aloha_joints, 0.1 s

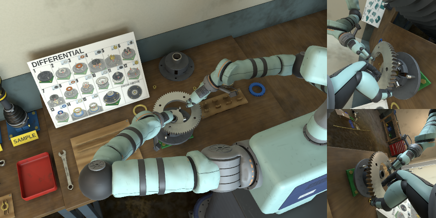R joints 65 19 -64 96 78 -66 -11, 409 138 146, 36 10 -93, -27 96 0, 19, tips 13 16 104, 13 59 105, 5 37 53. L joints 51 98 -76 132 75 -20 -20, 373 277 142, 36 8 -93, -27 96 -2, 20, tips 13 -16 104, 13 -59 105, 6 -37 53. Torso joints 294. Base. Camera -170 473 1180, 49 -18 -85, -37 -93 -1
[0.891, 1.702, -1.319, 2.309, 1.303, -0.355, -0.342, 0.25, 0.013, -0.016, 0.104, 0.013, -0.059, 0.105, 0.006, -0.037, 0.053, 1.142, 0.323, -1.113, 1.681, 1.355, -1.146, -0.194, 0.24, 0.013, 0.016, 0.104, 0.013, 0.059, 0.105, 0.005, 0.037, 0.053, 0.294, 0.000, 0.000, 0.000]

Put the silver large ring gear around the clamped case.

[0.894, 1.746, -1.341, 2.312, 1.380, -0.319, -0.443, 0.06, 0.020, -0.060, 0.082, 0.021, -0.019, 0.083, 0.006, -0.038, 0.053, 1.154, 0.291, -1.120, 1.669, 1.338, -1.148, -0.167, 0.05, 0.019, 0.061, 0.082, 0.020, 0.018, 0.082, 0.005, 0.037, 0.053, 0.295, 0.000, 0.000, 0.000]
